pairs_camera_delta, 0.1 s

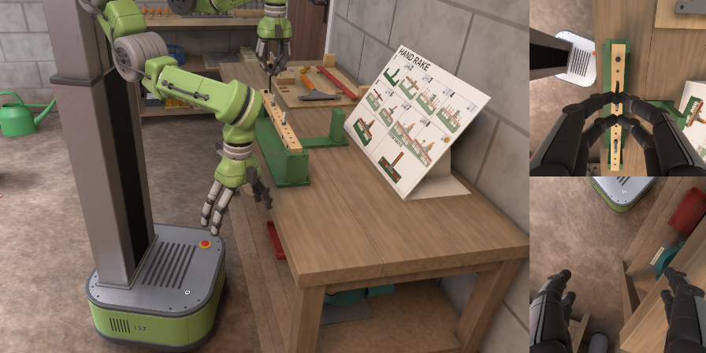R -58 79 924, -4 84 54, 75 -33 57, 126, tips 18 -74 147, 18 74 147, -18 74 147, -18 -74 147. L 23 -311 1228, -4 84 54, 98 -8 19, 1, tips 18 7 147, 18 -11 147, -18 -7 146, -18 6 146. Base. Camera 1399, 4 -84 -54

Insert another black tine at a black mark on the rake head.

R: position x=+0 y=+0 z=+0 | L: position x=-1 y=+6 z=+2 rotation rx=-0.6 ry=+0.0 rz=+0.1 grip=-1 thumb thumb_x=+0 thumb_y=-5 thumb_z=-2 index index_x=+0 index_y=+8 index_z=-3 middle middle_x=+0 middle_y=+4 middle_z=-1 ring ring_x=+0 ring_y=-4 ring_z=-1 | base forward=+0 left=+0 turn_left=+0.0
